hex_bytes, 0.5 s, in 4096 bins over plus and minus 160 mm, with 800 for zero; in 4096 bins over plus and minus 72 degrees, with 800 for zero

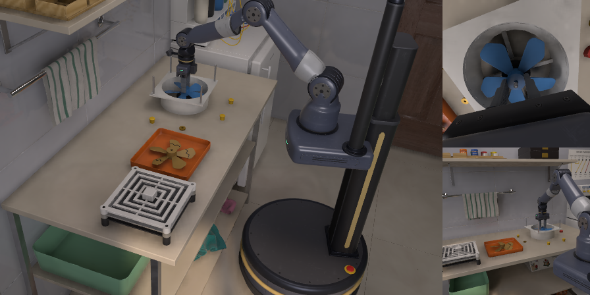R -82 1013 1833, 1 100 -1, 26 0 96, 34. Base. Camera 1087, 4 58 81, 100 -7 0

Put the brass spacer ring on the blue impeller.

8017F7802800800800814800800800
